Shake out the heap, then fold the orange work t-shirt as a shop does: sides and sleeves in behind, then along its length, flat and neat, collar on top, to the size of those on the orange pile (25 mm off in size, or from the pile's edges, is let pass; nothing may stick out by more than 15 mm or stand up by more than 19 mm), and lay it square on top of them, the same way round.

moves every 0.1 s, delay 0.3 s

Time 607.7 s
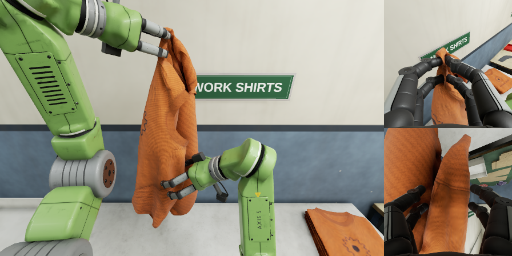C527 R489594351431559543447500415077t519453647i518547647m482547646r482453647e539625287 L483503360561526575574517435000t520500646i518484645m482487645r482502647e445563318 E500526

R502500499
hold
R500500499
R496500500
R493500501
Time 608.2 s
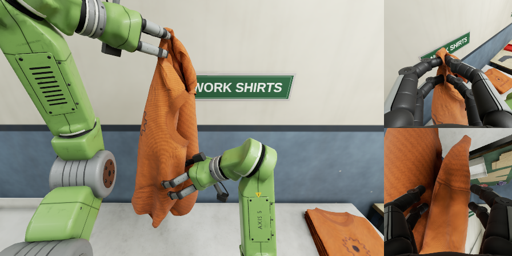C526 R489595351431559543447500415077t519453647i518547647m482547646r482453647e539625287 L483503360561526575574517435000t520500646i518484645m482487645r482502647e445563318 E500526

R492499501
R492499501
R493499501
R494499501
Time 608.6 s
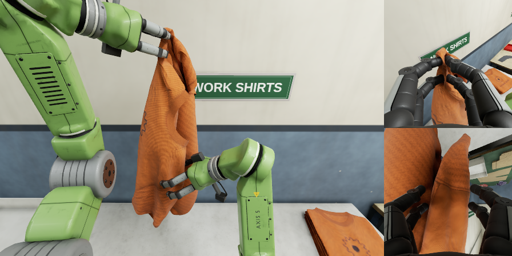C526 R488595352431559543447500415077t519453647i518547647m482547646r482453647e538625287 L483503360560526575574517435000t520500646i518484645m482487645r482502647e445563318 E500526

hold
hold
hold
hold
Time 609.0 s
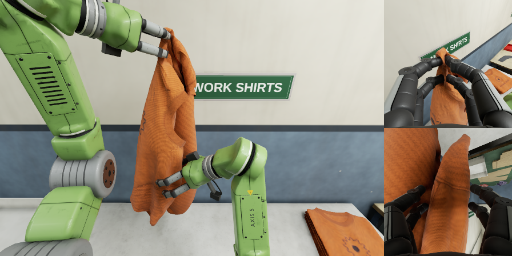C527 R485595353431559543447500415077t519453647i518547647m482547646r482453647e537624287 L483503360560526575574517435000t520500646i518484645m482487645r482502647e445563318 E500526

hold
hold
hold
hold
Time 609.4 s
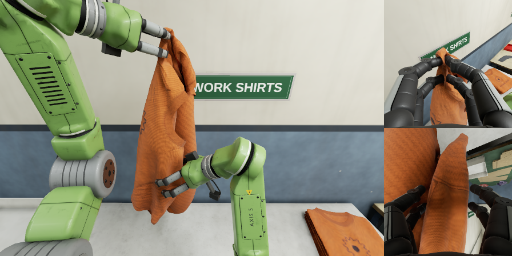C526 R484595353431559543447500415077t519453647i518547647m482547646r482453647e536624287 L483503360561526575574517435000t520500646i518484645m482487645r482502647e445563318 E500526

hold
hold
hold
hold
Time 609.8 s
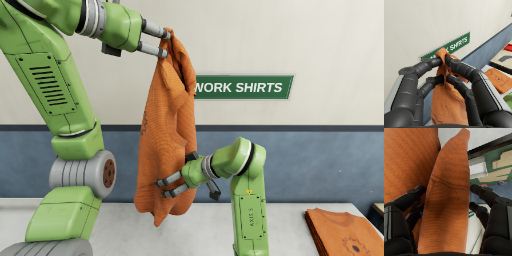C527 R484595353431559543447500415077t519453647i518547647m482547646r482453647e537624287 L483503360561526575574517435000t520500646i518484645m482487645r482502647e445563318 E500526

hold
hold
hold
hold
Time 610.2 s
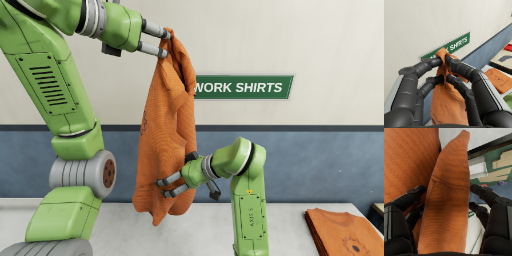C526 R484595353431559543447500415077t519453647i518547647m482547646r482453647e537624287 L483503360561526575574517435000t520500646i518484645m482487645r482502647e445563318 E500526

hold
hold
hold
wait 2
R502499498t500503500i500497500m500496500r500503500
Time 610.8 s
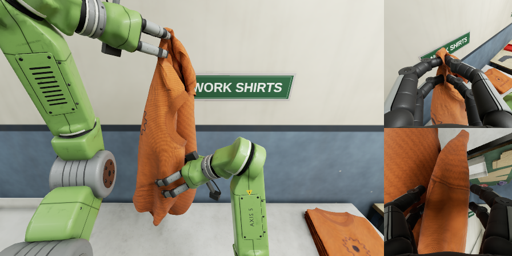C526 R484595353431559543447500415077t519453647i518547647m482547646r482453647e537624287 L483503360561526575574517435000t520500646i518484645m482487645r482502647e445563318 E500526

Rt500505500i500495500m500495500r500505500
R503499498m500495500r500505500
R503499498t500504500i500495500m500495500r500505500
R503499498t500504500i500495500m500495500r500505500
R503499498t500505500i500495500m500495500r500505500
R503499498t500505500i500495500m500495500r500505500
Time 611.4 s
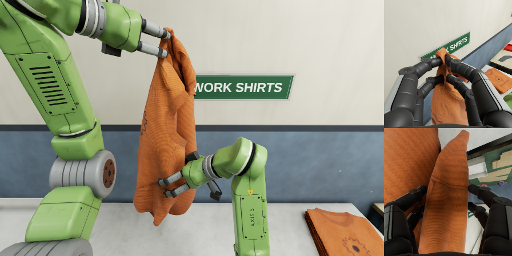C526 R485595353431559543447500415068t519458647i518542647m482542646r482458647e537624287 L483503360561526575574517435000t520500646i518484645m482487645r482502647e445563318 E500526

R503499498t500505500i500495500m500495500r500505500
R503499498t500505500i500495500m500495500r500505500
R503499498t500505500i500495500m500495500r500505500
R503499498t500506500i500495500m500495500r500505500
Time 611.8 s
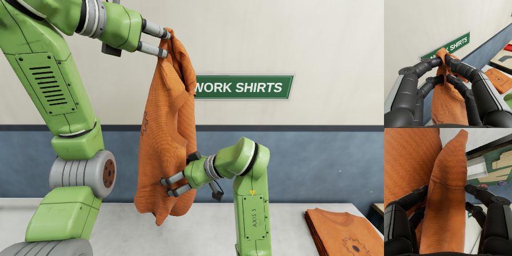C526 R486595352431559543447500415057t519464647i518537647m482536646r482464647e537624287 L483503360561526575574517435000t520500646i518484645m482487645r482502647e445563318 E500526

R503500498t500506500i500495500m500495500r500505500
Rt500506500i500495500m500495500r500505500
R501499498t500506500i500494500m500495500r500505500
R501499498t500506500i500495500m500495500r500505500
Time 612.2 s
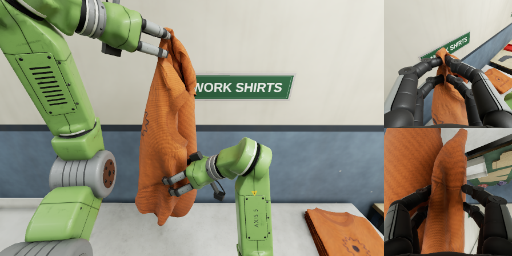C526 R487595352431559543447500415044t519471647i518531647m482531647r482469647e538624287 L483503360561526575574517435000t520500646i518484645m482487645r482502647e445563318 E500526

Rt500506500i500494500m500495500r500505500
Rt500506500i500494500m500495500r500505500
Rt500506500i500494500m500495500r500505500
Rt500506500i500494500m500495500r500505500
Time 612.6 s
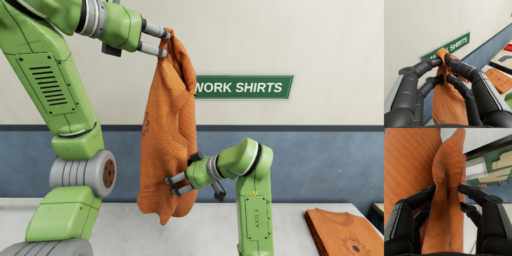C527 R488595352431559543447500415030t519479647i518525647m482525647r482475647e538625287 L483503360561526575574517435000t520500646i518484645m482487645r482502647e445563318 E500526

Rt500506500i500494500m500495500r500505500
Rt500506500i500494500m500495500r500505500
Rt500506500i500494500m500495500r500505500
Rt500506500i500494500m500495500r500505500
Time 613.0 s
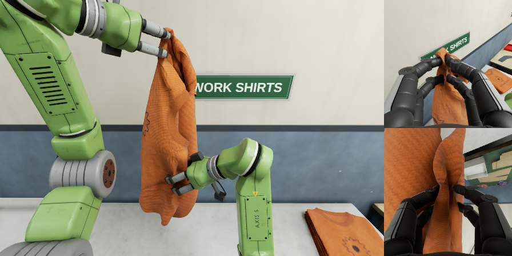C526 R488595352431559543447500415015t519486647i518518647m482519647r482481647e538625287 L483503360561526575574517435000t520500646i518484645m482487645r482502647e445563318 E500526

Rt500506500i500494500m500495500r500505500
Rt500506500i500494500m500495500r500505500
Rt500507499i500492499m500495500r500506500
Rt500504498i500496498m500495500r500506500
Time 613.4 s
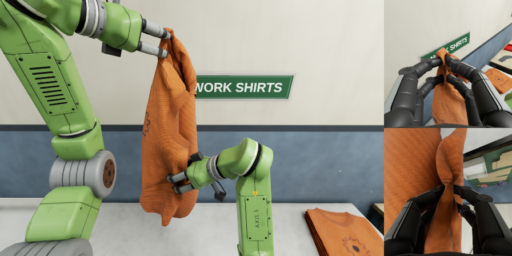C526 R488595352431559543447500415002t519493647i518512647m482513647r482487647e538625287 L483503360561526575574517435000t520500646i518484645m482487645r482502647e445563318 E500526

Rm500495500r500506500
Rm500494500r500507500
Rm500493499r500508499
Rr500505498
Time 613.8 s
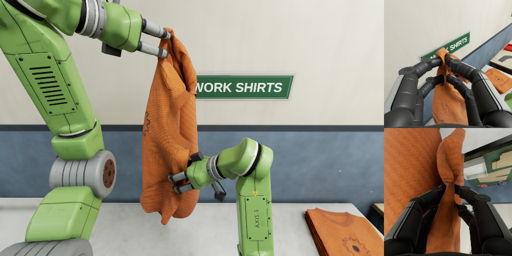C526 R488595352431559543447500415002t519494648i518512648m482509647r482492648e538625287 L483503360561526575574517435000t520500646i518484645m482487645r482502647e445563318 E500526

Rt500515493i500480491m500479489r500521489
Rt500526484i500464478m500463475r500537474
Rt500534476i500453465m500453461r500547460
hold
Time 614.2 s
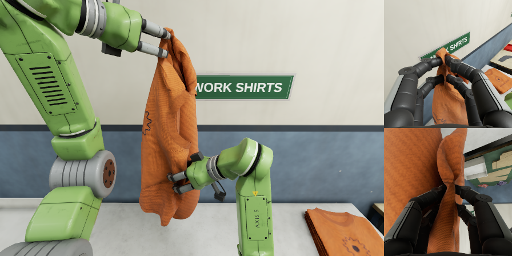C526 R488595352431559543447500415001t519495648i518512648m482509649r482493649e538625287 L483503360561526575574517435000t520500646i518484645m482487645r482502647e445563318 E500526

hold
Rm500454462
hold
hold
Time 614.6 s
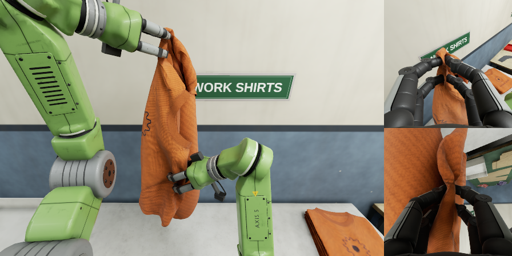C526 R488595352431559543447500415000t519496647i518511647m482508648r482493648e538625287 L483503360561526575574517435000t520500646i518484645m482487645r482502647e445563318 E500526

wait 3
R509489500505500496500 L495501498496497494500
R518480502511500493500 L490504498493493489500
R523475502514500492500 L487505498491491486500
R523476502513499492500 L487505498491491486500
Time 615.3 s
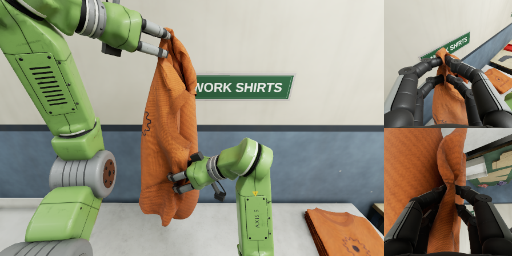C526 R488595352431559543447500415000t519496647i518511647m482508648r482493648e538625287 L483503360560526575574516435000t520500646i518484645m482487645r482502647e445563318 E500526

R523475502513499491500 L487505498491492486500
R522476502513500491500 L487506498491492486500
R522476502513500492500 L487505498491491486500
R522476502513500492500 L487505498490491486500
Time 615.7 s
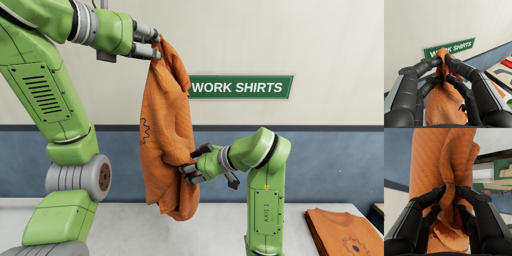C526 R497585354438557553449522417000t519496647i518511647m482508648r482494648e541620289 L477505360556524579583493444000t520499646i518484645m482487645r482502647e442566318 E500526

R522476502513500492500 L488505498490492486500
R522476502513499492500 L488505498491492487500
R522475502514499491500 L488505498491491487500
R521475502514500491500 L488506498491491486500
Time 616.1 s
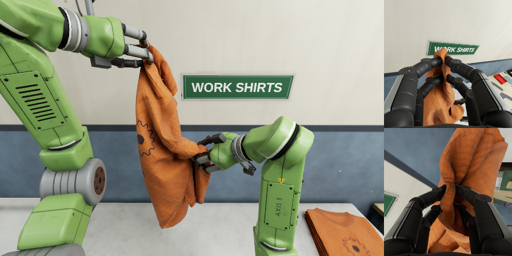C526 R507575356444554563454544423000t519496647i518511647m482508648r482494648e543614290 L472508361551525582585468457000t520499646i518484645m482487645r482502647e439568318 E500526

R518472501512500489500 L489509498492491487500
R516470501511499487500 L489510498493492488500
R514468500511499486500 L490511498494492488500
R513467499510500486500 L490512498494491487500
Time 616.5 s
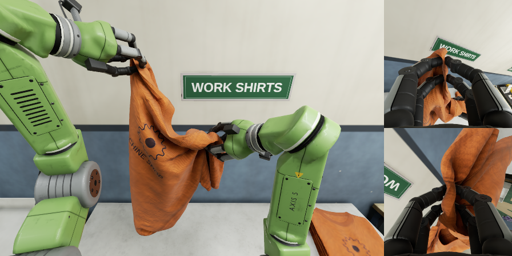C526 R515565358450547573461563432000t519496647i518511647m482508648r482494648e547610292 L466511361546526585580447473000t519499646i518484645m482487645r482502647e436570318 E500526

R513466499510500486500 L491513498494491487500
R513467499511499486500 L491513497494492488500
R514467499511499486500 L491513498494492488500
R514467500511499486500 L492513498494492488500
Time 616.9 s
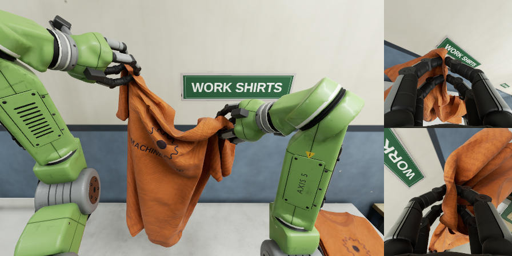C527 R521551358459546579477578442000t519496647i518511647m482508648r482494648e548599293 L461516361539526588572431488000t519499646i518484645m482487645r482502647e434574317 E500526

R514467499511499486500 L491512498494491488500
R514468499511500486500t499533476 L491513498494491488500
R514467499511500486500 L491513498494492488500
R513467499510499486500 L491512498494492487500
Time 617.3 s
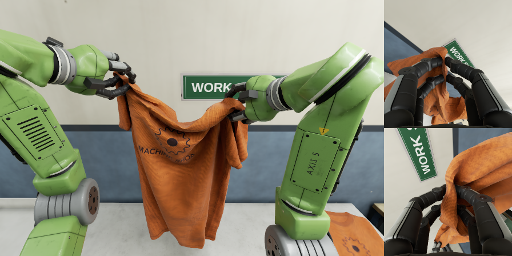C526 R527538359466541584495589454000t519496647i518511647m482508648r482494648e548589294 L457522360534527590559419502000t519499646i518484645m482487645r482502647e434580315 E500526

R513467499510499485500 L490512499494492487500
R512470499510499486500 L491512499494492489500
R508480499507500492500 L495507498496495493500
L499502498
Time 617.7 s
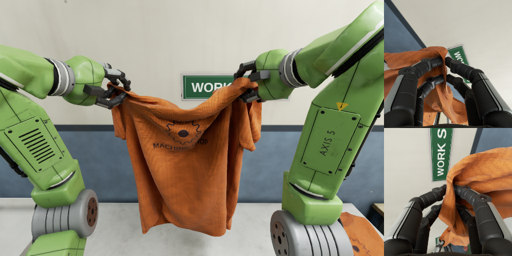C526 R533524360473536589515593467000t519496647i518511647m482508648r482494648e550579295 L453527360528529591542410516000t518499646i518484645m482487645r482502647e434584311 E500526

Li500543472
R500500498501500500500r500545463
R500500499m500457465
hold
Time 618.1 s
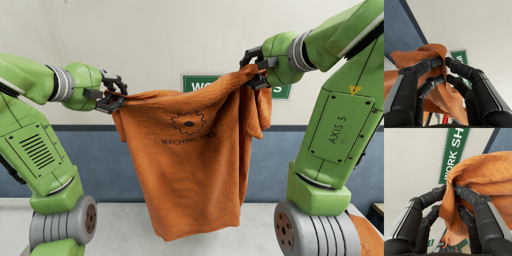C526 R536517360476531592525594475000t519496647i518511647m482506647r482495647e550574295 L451530361525531592533408522000t518499646i518484645m482487645r482502647e434587309 E500526

hold
L501499497
hold
hold
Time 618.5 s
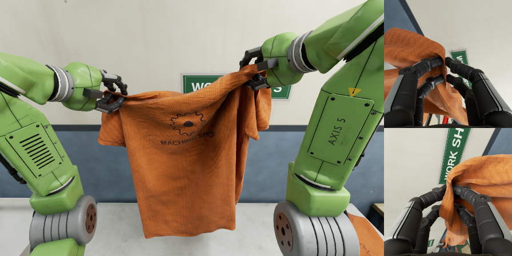C527 R536518360476531592525594475000t519496647i518511647m482505647r482495647e551575295 L451530361525531592533408522000t518499646i518484645m482487645r482502647e434587309 E500526

hold
hold
hold
hold
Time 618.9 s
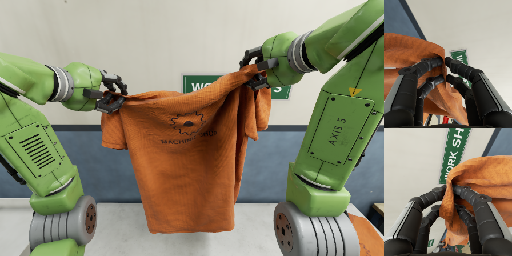C526 R536518360476531592525594475000t519496647i518511647m482505647r482495647e550575295 L451530361525531592533408522000t518499646i518484645m482487645r482502647e434587309 E500526

hold
hold
hold
hold
